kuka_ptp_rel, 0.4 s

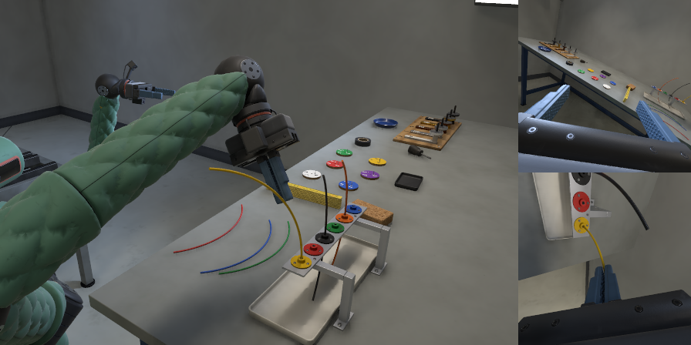R joints 36 140 -10 106 -81 114 -33, 299 -722 1099, -17 -61 -77, 40 -76 51, 3. L joints 73 22 -17 113 -105 74 20, 706 59 1066, 47 -88 -7, -87 -48 15, 110. Torso joints 185. Camera -203 -1061 1408, 72 56 -41, 62 -78 2

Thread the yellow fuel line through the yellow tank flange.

R: PTP_REL {A1 -0.65, A2 -0.43, A3 -0.99, A4 3.09, A5 -3.95, A6 -1.15, A7 -7.35}
R: GRIP(0.0)
